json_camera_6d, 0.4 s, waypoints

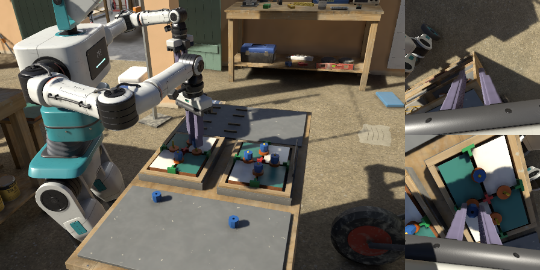R -22 20 1156, 5 87 49, -65 -35 68, 24. L -92 -285 1629, 5 88 48, 63 -40 66, 29. Camera 659, -4 -87 -48
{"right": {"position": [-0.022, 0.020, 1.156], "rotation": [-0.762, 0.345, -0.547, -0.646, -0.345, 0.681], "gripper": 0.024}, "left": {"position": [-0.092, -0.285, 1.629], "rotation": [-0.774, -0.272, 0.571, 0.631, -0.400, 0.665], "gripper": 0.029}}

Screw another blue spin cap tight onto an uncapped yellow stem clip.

{"right": {"position": [-0.021, 0.027, 1.160], "rotation": [-0.762, 0.345, -0.547, -0.645, -0.345, 0.681], "gripper": 0.000}, "left": {"position": [-0.092, -0.285, 1.628], "rotation": [-0.775, -0.272, 0.570, 0.630, -0.400, 0.665], "gripper": 0.029}}
